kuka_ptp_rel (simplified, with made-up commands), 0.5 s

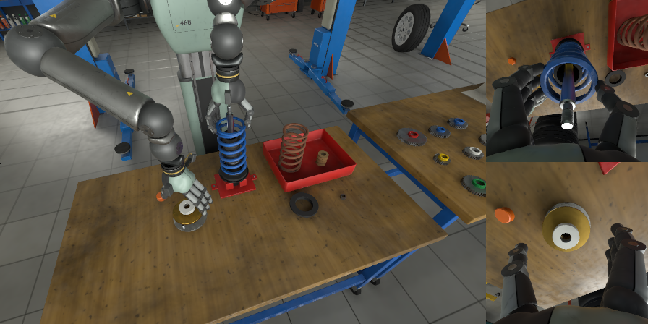R joints 84 31 -109 87 -67 -5 90, 541 -187 95, 0 0 -100, 56 83 0, 126, tips 0 -76 145, 23 74 147, 0 74 147, -23 74 147. L joints 119 8 -119 110 -55 20 84, 443 -3 282, -2 -3 -100, 29 96 -3, 85, tips 0 54 145, 23 -42 147, 0 -49 147, -23 -45 147. Torso joints 771. Base. Camera 990 -126 686, -67 20 -72, 30 95 -2

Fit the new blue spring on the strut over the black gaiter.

R: PTP_REL {A1 0.10, A2 0.04, A3 0.04, A4 0.11, A5 -0.11, A6 0.05, A7 0.06}
L: PTP_REL {A1 -0.19, A2 -0.03, A3 -0.09, A4 0.03, A5 0.06, A6 -0.23, A7 0.02}
L: GRIP(70.4)
SET_torso({t1 -1.1})
